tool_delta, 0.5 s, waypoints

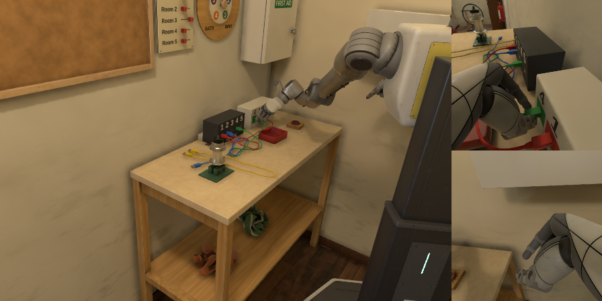R 676 428 1538, -49 77 42, 65 0 76, 9, tips 16 32 134, 17 69 136, 6 47 80, -11 43 72. L 202 632 1716, -46 84 29, 55 1 83, 2, tips 17 -39 133, 17 -65 134, 7 -49 67, -11 -47 60. Base. Camera 1511, 2 43 90, 100 -5 0

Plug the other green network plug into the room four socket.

R500500500500500500499t500500500i500499500m500500500r500500499 L497500500499501501502t500502500i500499500m499501501r500500500 B500500499
